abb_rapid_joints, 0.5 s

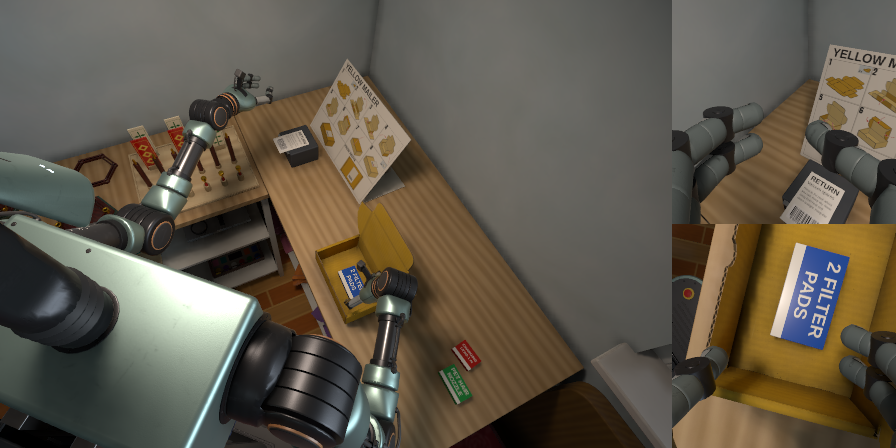R joints -11 20 105 37 -82 35, 401 -252 96, 17 32 -93, 86 -51 -1, 75, tips 0 -47 145, 12 45 147, -12 46 147. L joints 34 -1 72 12 -34 69, 807 198 356, 94 -13 -31, -18 -97 -14, 28, tips 0 23 146, 12 -22 146, -12 -22 146. Torso joints 877. Base. Camera 33 -262 1082, 49 13 -86, 32 -95 4
T_ROB_R: MoveAbsJ [-10.9,19.6,105.3,37.2,-81.6,34.8], vmax, fine, tool0;
T_ROB_R: g_MoveTo 75.3;
T_ROB_R: Set_thumb [0.0,-46.8,145.3];
T_ROB_R: Set_index [11.5,45.4,146.5];
T_ROB_R: Set_middle [-11.5,45.8,146.8];
T_ROB_L: MoveAbsJ [33.6,-1.2,71.7,11.5,-34.2,69.1], vmax, fine, tool0;
T_ROB_L: g_MoveTo 28.0;
T_ROB_L: Set_thumb [0.0,23.3,145.8];
T_ROB_L: Set_index [11.5,-21.6,146.4];
T_ROB_L: Set_middle [-11.5,-22.0,146.5];
Set_torso [876.7];
Set_base [0.0,0.0,0.0];

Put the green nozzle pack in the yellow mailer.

T_ROB_R: MoveAbsJ [-26.9,48.0,104.8,67.4,-62.5,30.9], vmax, fine, tool0;
T_ROB_R: g_MoveTo 75.9;
T_ROB_R: Set_thumb [0.0,-46.3,145.3];
T_ROB_R: Set_index [11.5,45.7,146.5];
T_ROB_R: Set_middle [-11.5,46.5,146.8];
T_ROB_L: MoveAbsJ [33.8,-1.2,71.2,11.5,-34.0,69.1], vmax, fine, tool0;
T_ROB_L: g_MoveTo 27.7;
T_ROB_L: Set_thumb [0.0,22.8,145.3];
T_ROB_L: Set_index [11.5,-21.6,146.3];
T_ROB_L: Set_middle [-11.5,-21.4,146.6];
Set_base [0.0,0.3,0.0];
